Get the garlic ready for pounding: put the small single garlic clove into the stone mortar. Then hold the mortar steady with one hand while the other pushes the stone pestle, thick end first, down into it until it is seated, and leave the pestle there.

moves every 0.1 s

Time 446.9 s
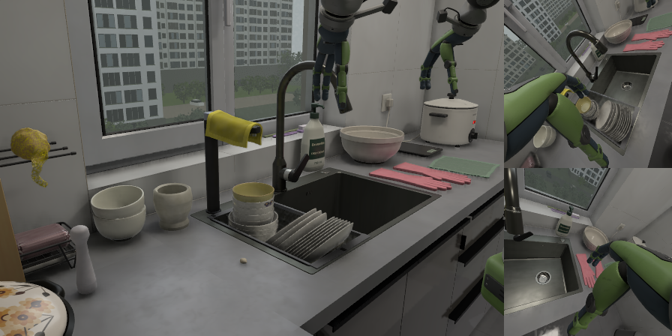C517 R623528524500600500488500599118t515472641i523610644m506610644e704453443 L538527458500600500511500401118t515527641i523390644m506390644e580451350

R501499499 L501499499m500501500
L499503499500501500500t500495502i500506500m500506500
L494509498500504500500t500489502i500512500m500512500
L487519498500507500500t500489502i500512500m500512500
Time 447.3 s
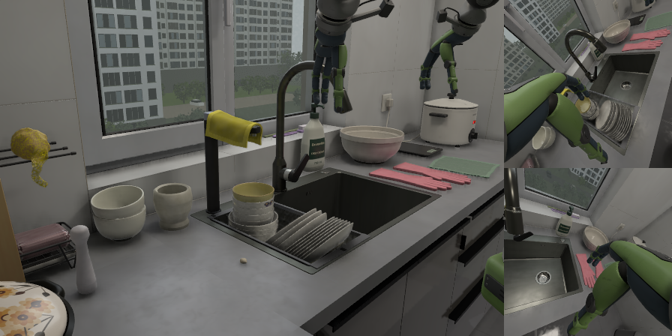C517 R623528524500600500488500599118t515472641i523610644m506610644e704453443 L537530458500600500508500400105t515519643i523399644m506399644e579451351

L479529497499511501500t500492503i500512500m500512500
L473538497499514501500t500490500i500512500m500512500
L469543497499516501500t500492499i500512500m500512500
L468545496499516501500i500512500m500512500
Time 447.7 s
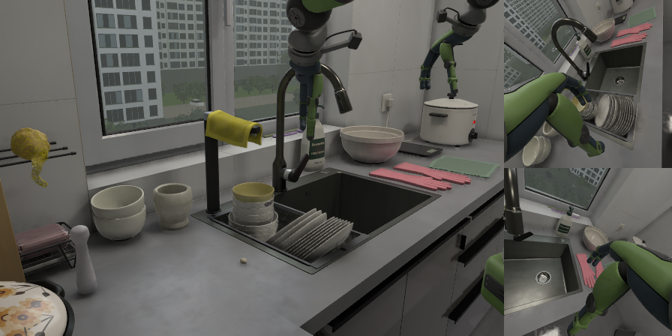C517 R623528524500600500488500599118t515472641i523610644m506610644e704453443 L526545457500600498490498401079t515508644i523414644m506414644e569452358

L468547496499517501500t500495500i500510500m500510500
L470544496499516501500t500492499i500505500m500505500
L474539496499514501500t500491500i500503500m500503500
L477533496499512501500t500493501e503496583
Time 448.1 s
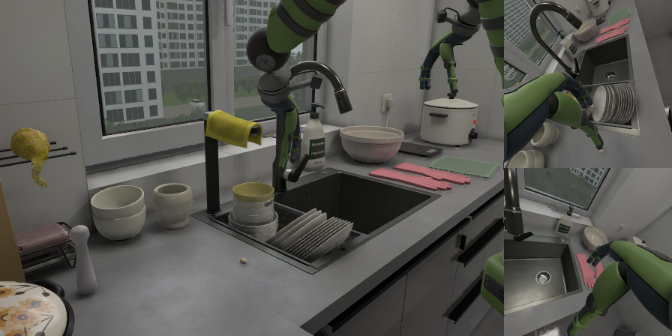C517 R623528524500600500488500599118t515472641i523610644m506610644e704453443 L516560457499600497472497404067t515503645i523422644m506421644e562451379

L476534496499513502500t500497500e501505588
L475539496499514501500t500497500e490517585
L474544497499515501500t500496500e480529576
L474548497499516501500t500498501i500502500m500501500e472537565
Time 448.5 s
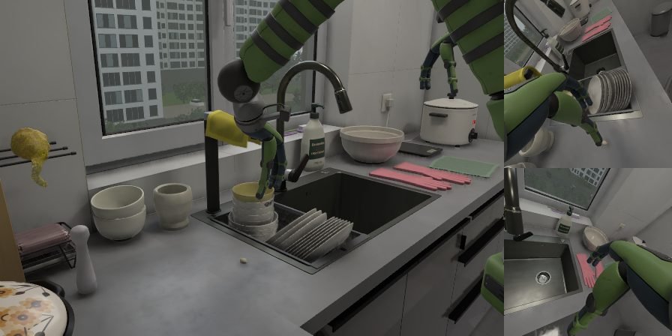C517 R623528524500600500488500599118t515472641i523610644m506610644e704453442 L505577456497600496453495412060t515497645i523423644m506422644e559456411

L475551497499517501500t500499500i500500499m501500500e468542554
L477552497499517501500t500499500i500499500m501500500e467545545
L481552497499516501500i500499500m500499500e469545537
L486549497499515501500m499500500e473543529
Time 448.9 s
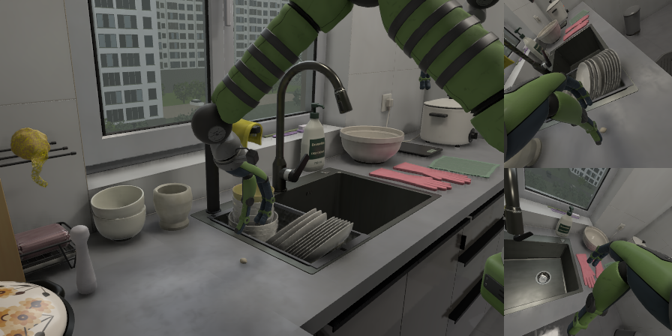C517 R623528524500600500488500599118t515472641i523610644m506610644e704453442 L496597455496600495435493424059t515496645i523422644m506422644e547473430

L491542498500511501500e478536521
L495532499500506501500
L498520499
L500509499
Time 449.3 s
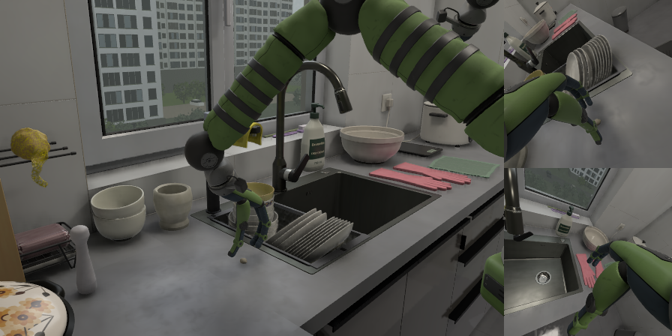C517 R623528524500600500488500599118t515472641i523610644m506610644e704453442 L493609454495600495429493430059t515496645i523422644m506423644e541483436

hold
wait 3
L501498499
R502498498 L502497498
R503498498
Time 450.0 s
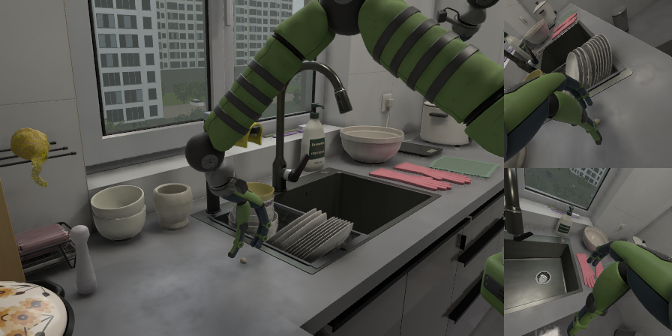C517 R623528524500600500488500599118t515472641i523610644m506610644e704453442 L493609454495600495429493430059t515496646i523422644m506423644e541484436

hold
hold
hold
L501499500t499495501i500505500m500505500
L500501500t499489501i500510500m500511500
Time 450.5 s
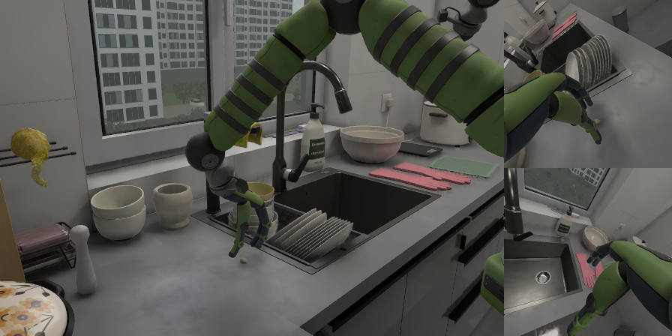C517 R623528523500600500488500599118t515472641i523610644m506610644e704453442 L494609454495600495429493430053t515493646i523425644m506426644e541483436

L500503500t500488501i500512500m500512500
L500505500t500499500i500501500m500501500
L501505499t500495500i500504499m500502499
L501505499i500503500m500503500
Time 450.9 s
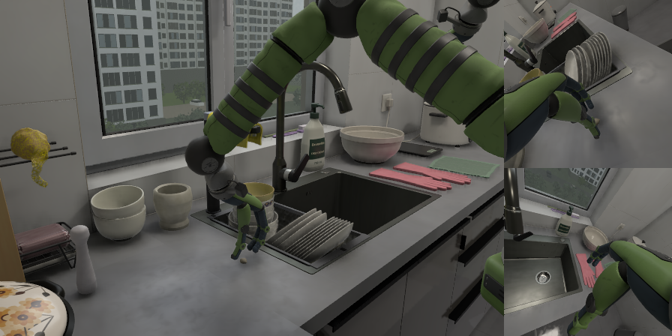C517 R623528523500600500488500599118t515472641i523610644m506610644e704453442 L493611455495600495429493430037t515485647i523433643m506433643e540485436

L501504499t500496501i500503500m500502500
L500504500500501499500t500499500m500501500
L500504500t500498500i500501500
L501505500t500493500i499504499m500502499
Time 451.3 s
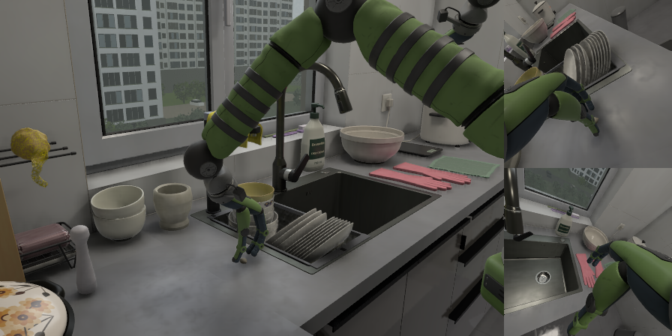C517 R623528523500600500488500599118t515472641i523610644m506610644e704453442 L493613455496600495429493430031t515481647i523436643m506435643e539487437

L501505500t500500499i500501500m501500500
L501505499t500502500m500501501
L500504499
L501504499t500502500m500501500
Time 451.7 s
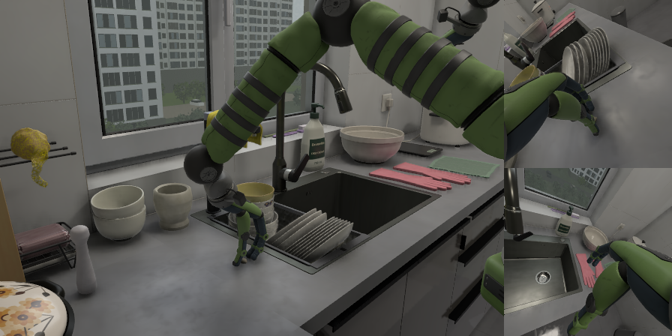C517 R623528523500600500488500599118t515472641i523610644m506610644e704453442 L493615455496600495429493430030t515482647i523436643m506436644e538489438

L501504499
L501498499
Li500499501
Li500499501
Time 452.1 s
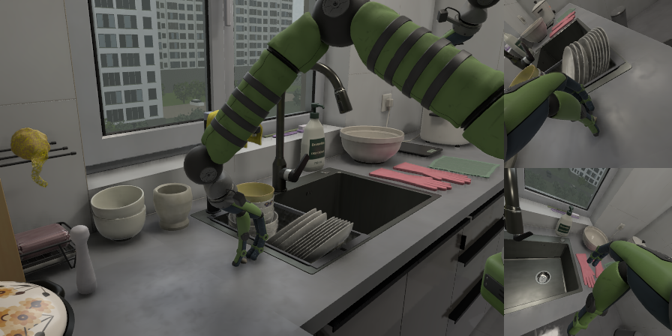C517 R623528523500600500488500599118t515472641i523610644m506610644e704453442 L493615455496600495429493430031t515482647i523436644m506437643e538489438

L501499499
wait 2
Lt500498500i500502500m500502500
L501500499t500495500i500505500m500505500
L501501499t500495500
Lt500495500i500505500m500505500
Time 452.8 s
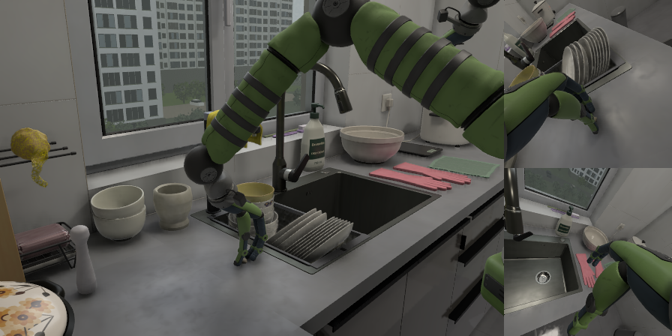C517 R623528523500600500488500599118t515472641i523610644m506610644e704453442 L493615455496600495429494430022t515478647i523440644m506441643e538489438

L500501499t500495500i500505500m500505500
Lt500495500i500505500m500505500
Lt500495500i500505500m500505500
Lt500495500i500505500m500505500
